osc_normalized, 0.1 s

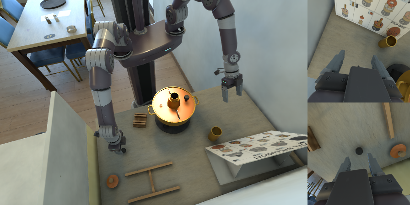R 460 -442 79, 0 0 -100, 83 -55 0, 55. L 579 212 179, 50 -4 -87, -9 -100 0, 84. Base. Camera 795 -389 877, -50 26 -83, 52 85 -5

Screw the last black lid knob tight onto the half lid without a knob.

[0.006, 0.007, -0.082, 0.000, 0.000, 0.000, -0.16, 0.000, 0.000, 0.000, 0.000, 0.000, 0.000, -0.78, 0.000, 0.000, 0.000]
